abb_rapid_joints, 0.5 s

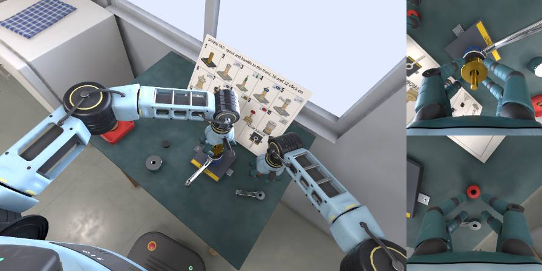R joints 87 40 -106 84 -90 72 -63, 526 -207 36, 0 0 -100, 32 -95 0, 25, tips 19 -21 131, 19 21 131, -19 21 131, -19 -20 131. L joints 90 5 -95 68 -88 85 -164, 512 -27 115, 0 0 -100, -68 73 0, 28, tips 19 22 130, 19 -22 130, -19 -21 130, -19 21 130. Torso joints 721. Base. Camera 193 -96 757, 46 17 -87, 43 -90 5
T_ROB_R: MoveAbsJ [87.5,39.7,-106.0,84.3,-90.4,72.1,-63.5], vmax, fine, tool0;
T_ROB_R: g_MoveTo 25.3;
T_ROB_R: Set_thumb [18.7,-20.9,131.2];
T_ROB_R: Set_index [18.6,20.6,131.0];
T_ROB_R: Set_middle [-18.6,20.6,131.3];
T_ROB_R: Set_ring [-18.6,-20.4,131.2];
T_ROB_L: MoveAbsJ [89.6,4.7,-95.4,67.6,-88.3,84.8,-164.3], vmax, fine, tool0;
T_ROB_L: g_MoveTo 27.8;
T_ROB_L: Set_thumb [18.8,22.1,130.0];
T_ROB_L: Set_index [18.6,-21.9,130.3];
T_ROB_L: Set_middle [-18.6,-20.7,130.5];
T_ROB_L: Set_ring [-18.6,21.2,130.3];
Set_torso [720.5];
Set_base [0.0,0.0,0.0];

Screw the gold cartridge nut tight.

T_ROB_R: g_MoveTo 25.5;
T_ROB_R: Set_thumb [18.7,-21.0,131.5];
T_ROB_R: Set_index [18.6,20.8,131.6];
T_ROB_R: Set_ring [-18.6,-20.8,131.3];
T_ROB_L: MoveAbsJ [89.6,4.4,-95.5,67.1,-88.2,85.0,-159.9], vmax, fine, tool0;
T_ROB_L: g_MoveTo 31.4;
T_ROB_L: Set_thumb [19.4,24.8,130.4];
T_ROB_L: Set_index [18.6,-24.6,130.6];
T_ROB_L: Set_middle [-18.6,-23.1,130.6];
T_ROB_L: Set_ring [-18.6,23.9,130.4];
Set_base [-0.2,-0.1,0.0];
